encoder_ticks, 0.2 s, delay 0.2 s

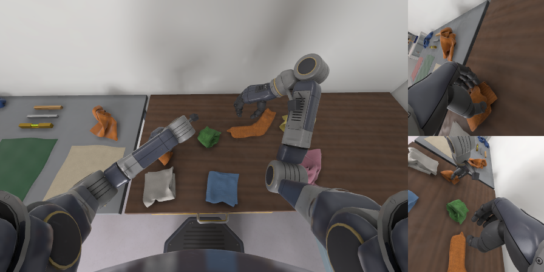R joints 8 40 3 86 43 -115 -63, 501 -158 993, 1 6 -100, 26 96 6, 30, tips 15 24 124, 22 70 126, 4 69 125, -12 70 121, -27 72 110. L joints 28 35 -77 87 -2 -109 92, 461 171 831, -12 10 -99, -61 -79 0, 41, tips 15 -19 125, 21 -74 125, 4 -74 125, -12 -75 122, -27 -77 109. Torso joints 623. Base. Head 0 57. Camera 103 0 1471, 54 0 -84, 0 -100 0
2140,2504,2085,3030,2537,737,1334,30,15,24,124,22,70,126,4,69,125,-12,70,121,-27,72,110,2364,2448,1169,3042,2022,812,3093,41,15,-19,125,21,-74,125,4,-74,125,-12,-75,122,-27,-77,109,623,0,0,2048,2047,2701

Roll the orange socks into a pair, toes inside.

2140,2504,2085,3030,2537,737,1334,30,15,24,124,21,70,126,4,69,125,-13,70,121,-27,72,110,2371,2446,1167,3050,2020,807,3090,40,15,-19,124,21,-75,125,4,-75,125,-12,-75,122,-28,-77,109,623,0,0,2048,2047,2701
